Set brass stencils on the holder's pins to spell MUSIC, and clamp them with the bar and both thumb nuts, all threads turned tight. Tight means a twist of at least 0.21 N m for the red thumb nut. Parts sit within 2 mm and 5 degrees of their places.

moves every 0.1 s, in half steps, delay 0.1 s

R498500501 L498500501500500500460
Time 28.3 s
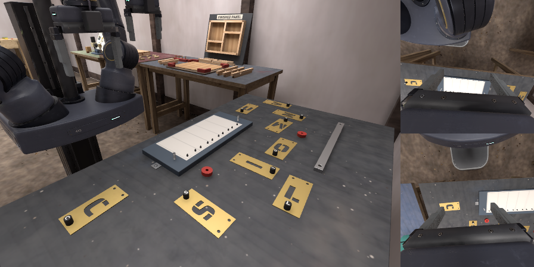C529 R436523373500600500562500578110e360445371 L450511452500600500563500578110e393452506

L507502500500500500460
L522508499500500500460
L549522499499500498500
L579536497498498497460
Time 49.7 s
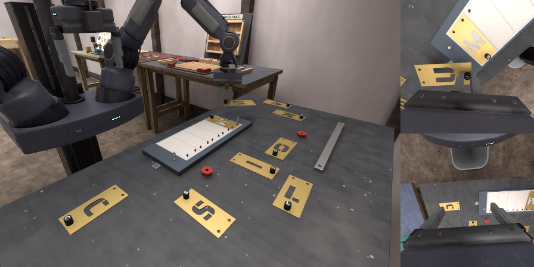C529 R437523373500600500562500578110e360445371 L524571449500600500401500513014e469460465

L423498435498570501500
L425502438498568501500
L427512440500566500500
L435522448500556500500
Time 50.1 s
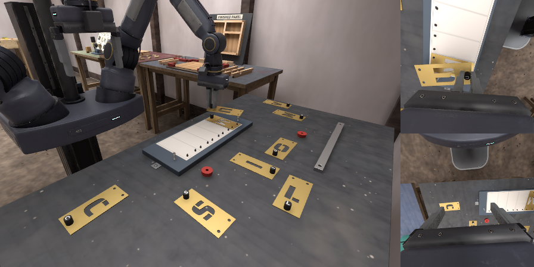C529 R437523373500600500562500578110e360445371 L509571436500600500420500560014e463456465

L457530465500534500500
L477534482500514500500
L491528494500504500500
L496518501
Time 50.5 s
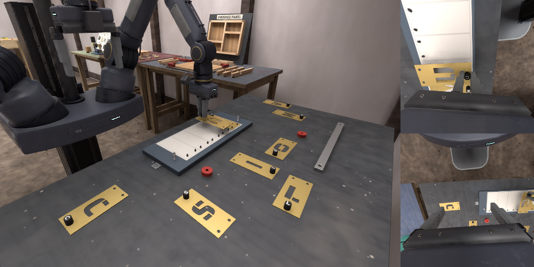C529 R437523373500600500562500578110e360445371 L501578429500600500435499576014e464457461

L498510501
L498506501
hold
hold
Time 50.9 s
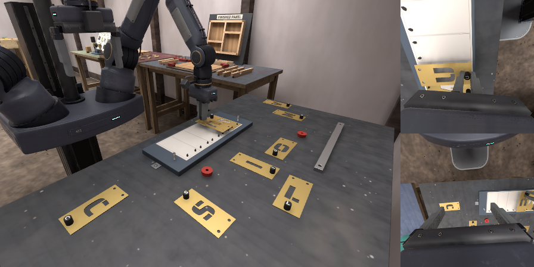C529 R437523373500600500562500578110e360445371 L501580430499600500435499576014e465459459

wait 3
L498498501497500500500
L498502501
L500506503497500500500
L498508501
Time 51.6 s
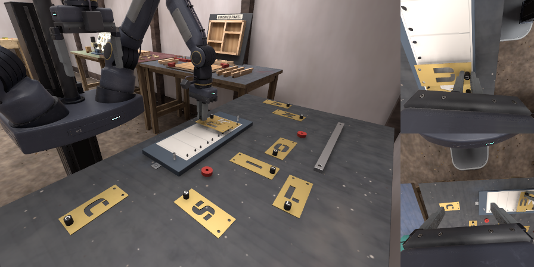C529 R437523373500600500562500578110e360445371 L501581430499600499435500576014e465459460

L498508501
L497508500
L499506498
L498504501
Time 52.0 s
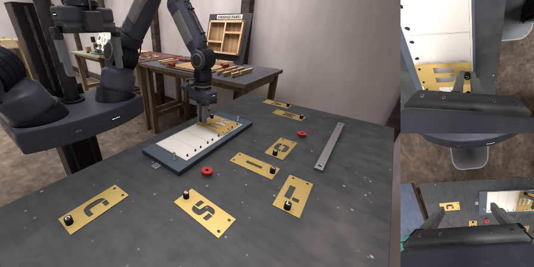C529 R437523373500600500562500578110e360445371 L501583430499600498435501576014e467460459

L498502501
hold
L498500501500500500510
hold
hold
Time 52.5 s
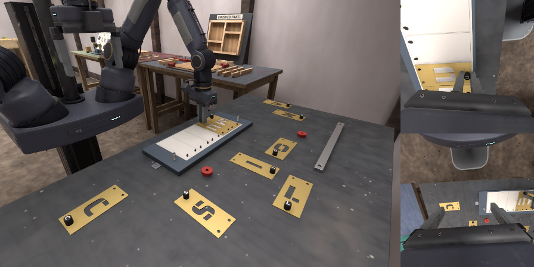C529 R436523373500600500562500578110e360445371 L501584430499600499435501576014e467460459

hold
hold
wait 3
R493498490 L497486500
R486498478 L498470497
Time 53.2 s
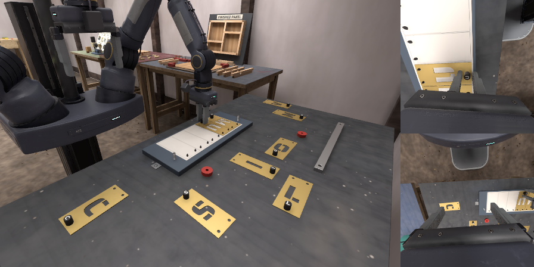C529 R437523373500600500562500578110e360445371 L501584430499600499435501576024e467460459

R480500465 L495450476
R478500459 L495438452498498501506
R484500467 L490452418
R489498478 L487474391498496501500e501510450
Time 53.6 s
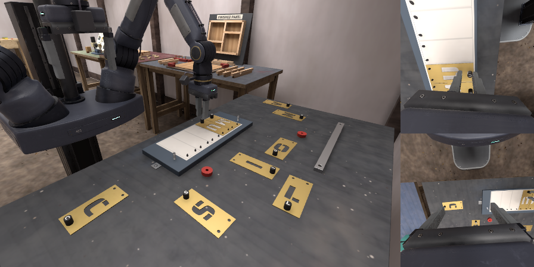C529 R433523367500600500562500578110e357445370 L501575425499600498434501575024e463457460

R493498487 L486490375500496503500
R495498494 L487496376500496503500
R496500498 L485500377497496502500
L484500376496496501500
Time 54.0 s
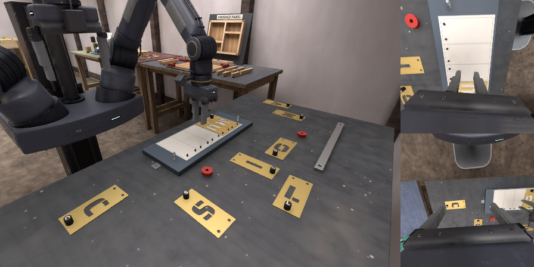C529 R432523363500600500562500578110e356445369 L498572401497600498432500574030e463460447

L484498376497496502500
L485498377498496501500
L488498378497494502500
L487498376
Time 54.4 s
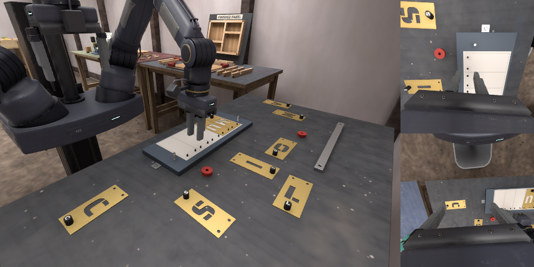C529 R432523363500600500562500578110e356445369 L495572375496600496430500572030e462468432

L486500375497496502500
L485504377496496501500
L489514389496496501500
L492524407
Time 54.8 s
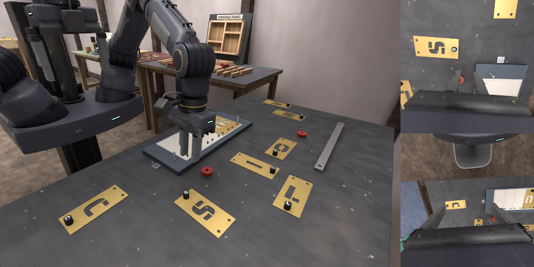C529 R432523363500600500562500578110e356445369 L492572350494600495428500569030e460481416

L494532440
L496534471497498500500
L499528491
L502518499
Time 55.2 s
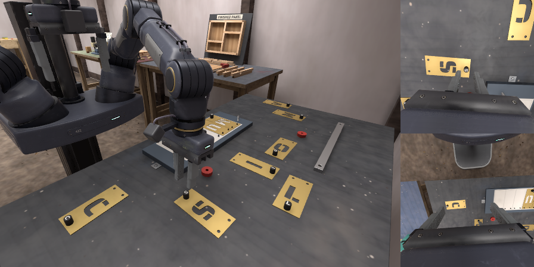C529 R432523363500600500562500578110e356445369 L490578336494600494427500568030e459496406

L501510502
L500506503
L500502503
hold
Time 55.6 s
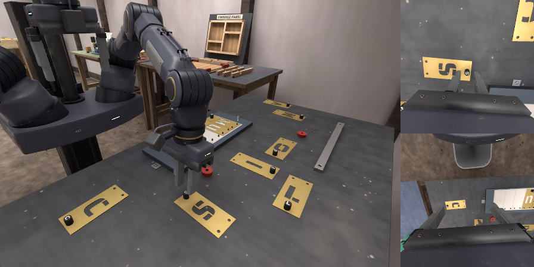C529 R432523363500600500562500578110e356445369 L490582335494600493427500568030e459498405

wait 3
R500498503 L500498503
R498498504 L501498504
hold
R498498504
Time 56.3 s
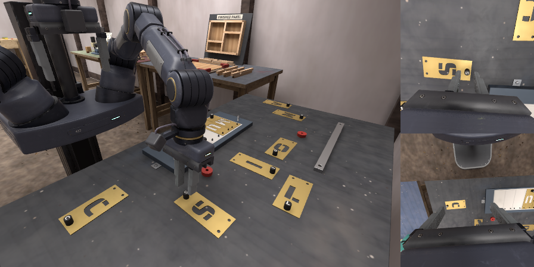C529 R432523363500600500562500578110e356445369 L491582336494600493427500568030e460497406

hold
hold
R500498503 L498508501
L497516502
L497522502503500500500
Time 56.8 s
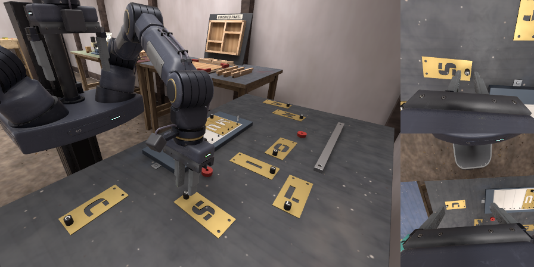C529 R432523363500600500562500578110e356445369 L490583336494600493427500568030e460498405

L500522503
L500520503
L500512503
L497506502
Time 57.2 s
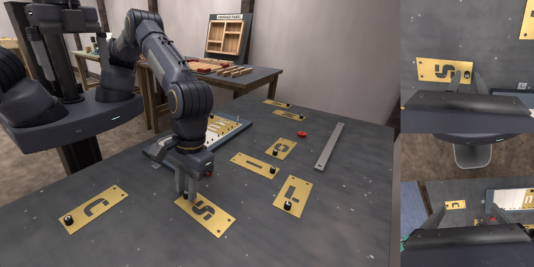C529 R432523363500600500562500578110e356445369 L491587336494600494427499568030e460501404

L497504502
L498502501
hold
hold
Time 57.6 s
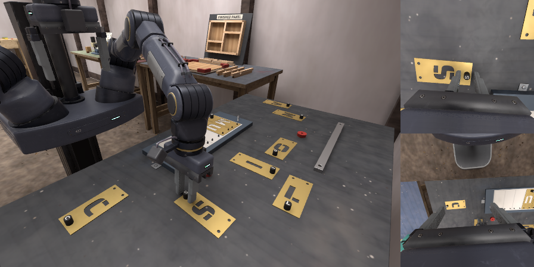C529 R432523363500600500562500578110e356445369 L490588336494600494427499568030e460502404

L500498503500500500470
hold
hold
hold
hold
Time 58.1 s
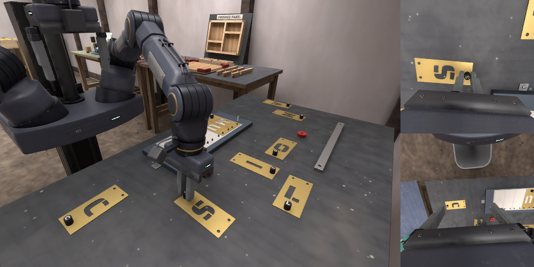C529 R432523363500600500562500578110e356445369 L490588336494600494427499568014e460502404

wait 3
L498486501
L498468504
L499436516
L500414534
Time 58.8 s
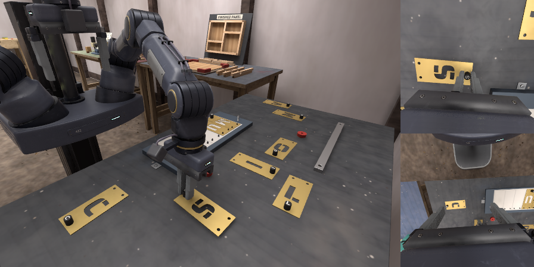C529 R432523363500600500562500578110e356445369 L490586336494600495427499568014e460500404

L501420569
L499448604500498500500
L498474627e510402589
L499488632500498500500
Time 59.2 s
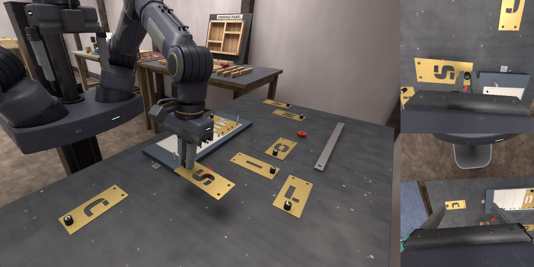C529 R432523363500600500562500578110e356445369 L491572348494600494426500568014e459481415

L499498634
L498498633
L498500633503498500500
L499498634
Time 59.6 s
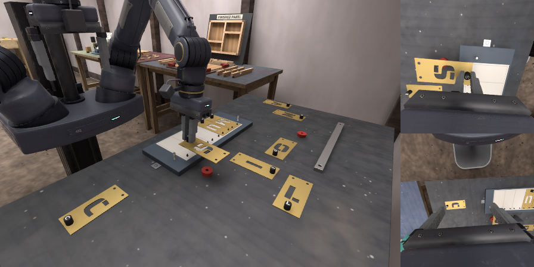C529 R432523363500600500562500578110e356445369 L491570375494600494426500567014e461466433

L499498634500498500500
L500500629500498500500
L498512620
L498522606
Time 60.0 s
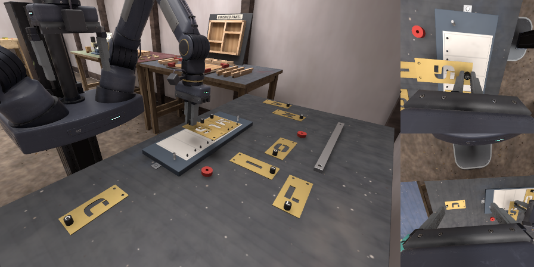C529 R432523363500600500562500578110e356445369 L491571402494600494425500566014e460457450

L497532571
L498536538
L498532514
L500520503
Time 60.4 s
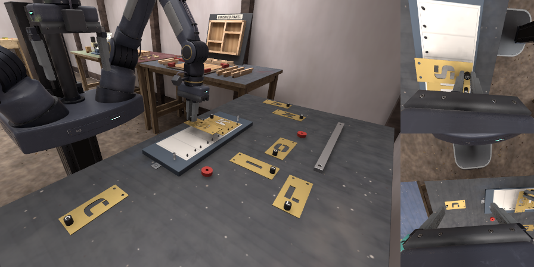C529 R432523364500600500562500578110e356445369 L491577418494600494425499566014e462457457

L498512501
L498506501
hold
hold
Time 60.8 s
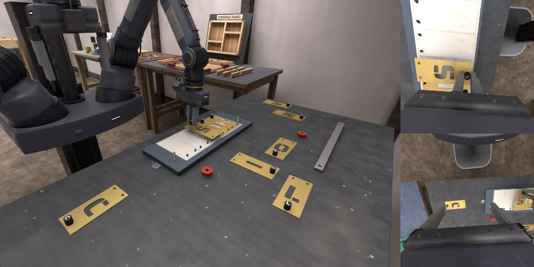C529 R432523363500600500562500578110e356445369 L491580418494600494425499566014e464458455

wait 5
L499498498
hold
hold
hold
L497500502
L496502501497498500500
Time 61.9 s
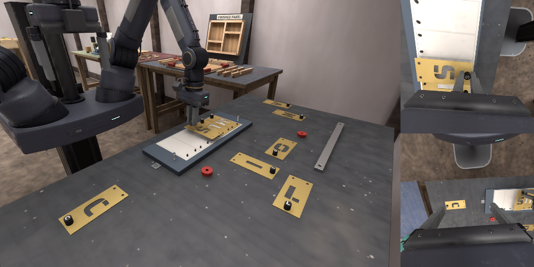C529 R432523363500600500562500578110e356445369 L491581418494600494425499566014e464458455

L496506501
L498508501
L498508501
L497508500
